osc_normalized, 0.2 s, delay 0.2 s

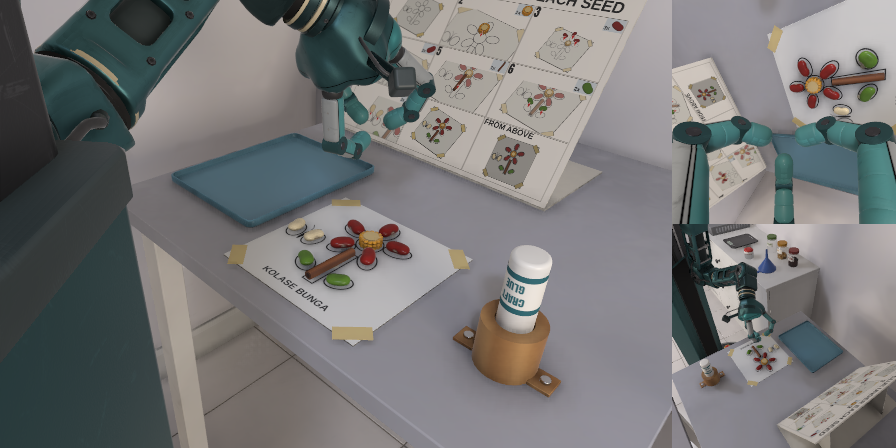R 343 -199 152, 38 -28 -88, 3 96 -29, 26, tips 0 -22 136, 18 10 136, -18 11 136. Base. Camera -205 -182 366, 85 3 -52, 5 -100 3

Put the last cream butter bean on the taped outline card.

[0.000, 0.002, 0.000, 0.000, 0.000, 0.000, 0.46, 0.000, -0.050, 0.000, 0.051, 0.029, 0.000, -0.053, 0.026, -0.001, 0.000, 0.000, 0.000]
